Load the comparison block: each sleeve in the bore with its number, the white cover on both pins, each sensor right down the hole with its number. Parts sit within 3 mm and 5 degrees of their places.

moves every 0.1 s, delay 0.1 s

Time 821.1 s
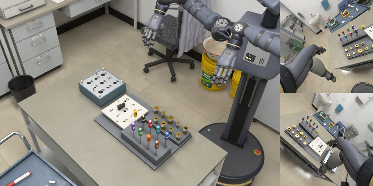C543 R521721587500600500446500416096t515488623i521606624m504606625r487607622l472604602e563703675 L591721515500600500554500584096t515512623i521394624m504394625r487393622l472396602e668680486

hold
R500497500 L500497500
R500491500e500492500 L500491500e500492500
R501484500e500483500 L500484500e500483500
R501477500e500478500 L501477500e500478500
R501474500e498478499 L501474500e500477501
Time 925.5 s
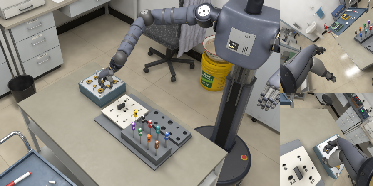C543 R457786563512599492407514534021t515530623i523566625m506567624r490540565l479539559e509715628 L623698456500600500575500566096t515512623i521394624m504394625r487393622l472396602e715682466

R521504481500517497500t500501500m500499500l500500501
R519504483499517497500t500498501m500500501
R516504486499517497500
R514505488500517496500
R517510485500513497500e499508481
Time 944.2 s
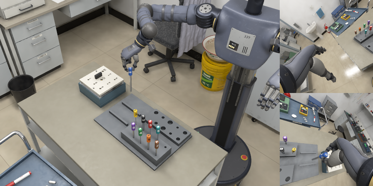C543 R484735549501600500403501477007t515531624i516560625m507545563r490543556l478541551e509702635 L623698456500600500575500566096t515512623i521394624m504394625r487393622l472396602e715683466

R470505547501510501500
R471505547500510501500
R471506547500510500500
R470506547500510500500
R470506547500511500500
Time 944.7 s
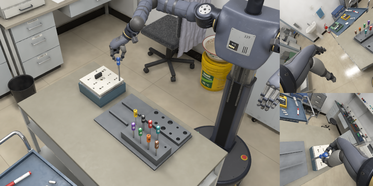C543 R468739574500600500400500496007t515531624i516560625m507545563r490543556l478541551e518695652 L623698456500600500575500566096t515512623i521394624m504394625r487393622l472396602e715683466

R471505547500511500500
R471505546500510500500
R471506546501510501500e511493513
R470506547501510501500e509497510
R471506546500510500500
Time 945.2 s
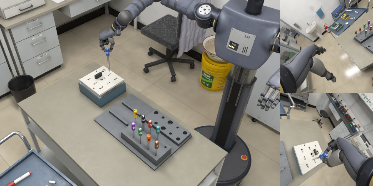C543 R451742599500600500401500515007t515531624i516560625m507545563r490543556l478541551e525690661 L623698456500600500575500566096t515512623i521394624m504394625r487393622l472396602e715683466

R474512541500509500500
R479518533500508501500
R488521519
R497522507t502515496
R500516501
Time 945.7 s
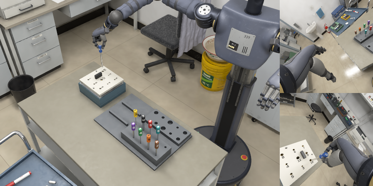C543 R442752614500600500403500526006t515531624i516560625m507545563r490543556l478541551e525689661 L623698456500600500575500566096t515512623i521394624m504394625r487393622l472396602e715683466

R501507499
R501502499
hold
R500500500
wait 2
R500503500499500499500
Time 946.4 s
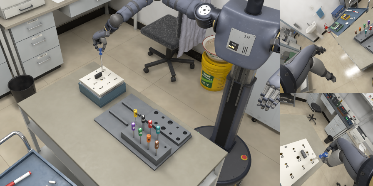C543 R442754613500600500403500526006t515531624i516560625m507545563r490543556l478541551e525689661 L623698456500600500575500566096t515512623i521394624m504394625r487393622l472396602e715683466

R499507500499500498500
R499509500
R500510500
R500510500
R501511500
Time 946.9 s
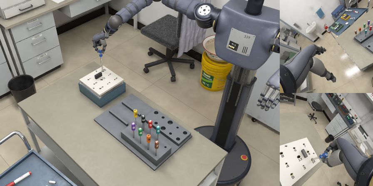C543 R442758613502600499403502526006t515531624i516560625m507545563r490543556l478541551e524690660 L623698456500600500575500566096t515512623i521394624m504394625r487393622l472396602e715683466

R501514500
R500517500
R500522500
R500526501
R500525500
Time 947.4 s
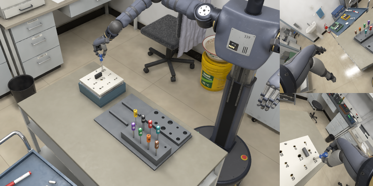C543 R442768613502600499403502526006t515531624i516560625m507545563r490543556l478541551e522692658 L623698456500600500575500566096t515512623i521394624m504394625r487393622l472396602e715683466

R500520500
R501512500
R501506500t501511497i501490497
R500503500t500504499i500496499
R500502500t500499500i500501500
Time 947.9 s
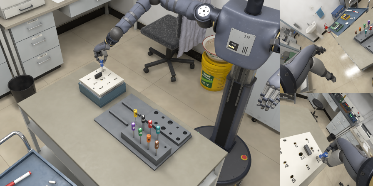C543 R442776613502600499403502526007t515531624i515560625m507545563r490543556l478541551e521694656 L623698456500600500575500566096t515512623i521394624m504394625r487393622l472396602e715683466

Rt500498500i500502500
Rt500497500i500503500
Rt500496500i499504500
Rt500496500i500505500m500498503r500498504l500499502
Rt500498500m500499503r500499503l501498505
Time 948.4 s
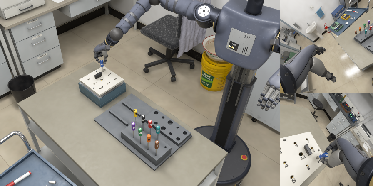C543 R442776613502600499403502526013t515527624i515565626m507545563r490543556l478541551e521694656 L623698456500600500575500566096t515512623i521394624m504394625r487393622l472396602e715683466

Ri500502500m500499507r500498507l500499504
Rm500500506r500499504
Rr500500504l500500502
R500498500m499501503r500500502
R500490500m499500502r500500502l501500502
